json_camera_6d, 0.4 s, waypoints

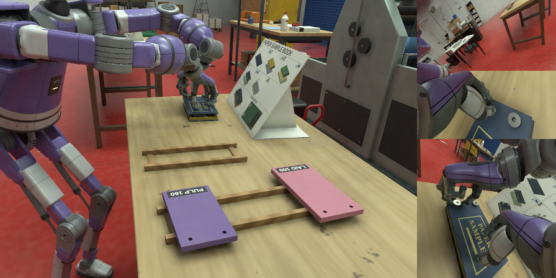R -26 -130 1206, -3 91 41, 65 -29 70, 45, tips 15 17 124, 20 77 125, 4 77 125, -12 78 122. L -81 -183 1317, -3 91 41, 88 22 -41, 14, tips 22 -31 124, 24 -61 125, 6 -61 124, -10 -44 56. Base. Camera 419, 3 -91 -41
{"right": {"position": [-0.026, -0.130, 1.206], "rotation": [-0.758, -0.283, 0.587, 0.651, -0.294, 0.699], "gripper": 0.045, "thumb": [0.015, 0.017, 0.124], "index": [0.020, 0.077, 0.125], "middle": [0.004, 0.077, 0.125], "ring": [-0.012, 0.078, 0.122]}, "left": {"position": [-0.081, -0.183, 1.317], "rotation": [0.465, -0.352, 0.812, 0.885, 0.218, -0.412], "gripper": 0.014, "thumb": [0.022, -0.031, 0.124], "index": [0.024, -0.061, 0.125], "middle": [0.006, -0.061, 0.124], "ring": [-0.010, -0.044, 0.056]}, "base": [0.000, 0.000, 0.000]}

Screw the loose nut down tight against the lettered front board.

{"right": {"position": [-0.026, -0.124, 1.206], "rotation": [-0.757, -0.282, 0.590, 0.653, -0.290, 0.699], "gripper": 0.047, "thumb": [0.014, 0.016, 0.124], "index": [0.021, 0.079, 0.125], "middle": [0.004, 0.077, 0.126], "ring": [-0.012, 0.077, 0.122]}, "left": {"position": [-0.081, -0.182, 1.317], "rotation": [-0.117, -0.409, 0.905, 0.993, -0.024, 0.117], "gripper": 0.023, "thumb": [0.020, -0.028, 0.124], "index": [0.024, -0.065, 0.125], "middle": [0.006, -0.065, 0.124], "ring": [-0.010, -0.044, 0.056]}, "base": [0.000, 0.000, 0.000]}
